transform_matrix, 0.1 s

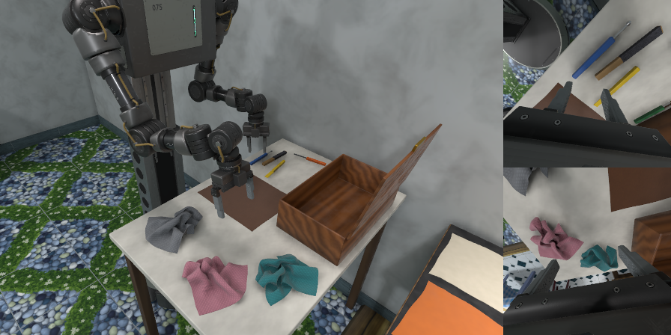R 589 -159 194, 21 0 -98, 0 100 0, 110. L 302 250 80, 12 -1 -99, 81 57 9, 54. Base. Camera 1098 -664 822, -55 61 -57, 72 69 4
right matrix: -0.978 -0.002 0.211 0.589 -0.002 1.000 -0.004 -0.159 -0.211 -0.004 -0.978 0.194; gripper: 0.110
left matrix: -0.569 0.813 0.122 0.302 0.819 0.574 -0.011 0.250 -0.080 0.094 -0.992 0.080; gripper: 0.054
base: 0.000 0.000 0.000

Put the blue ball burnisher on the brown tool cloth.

right matrix: -0.978 -0.002 0.211 0.589 -0.002 1.000 -0.002 -0.159 -0.211 -0.003 -0.978 0.194
left matrix: -0.412 0.907 0.087 0.297 0.910 0.415 -0.017 0.263 -0.051 0.072 -0.996 0.075; gripper: 0.049
base: 0.000 0.000 0.001
